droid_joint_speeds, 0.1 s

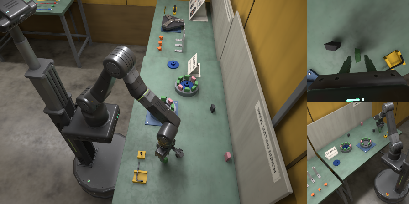R joints 19 41 88 0 51 11, 504 -224 924, 0 0 -100, -50 -87 0, 40. Torso joints 478. Base. Camera 508 -704 1949, -8 63 -77, 99 13 0

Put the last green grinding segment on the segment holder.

[0.00, 0.11, 0.02, 0.00, -0.12, 0.00, 0.64, 0.000, 0.000, 0.000, 0.00]
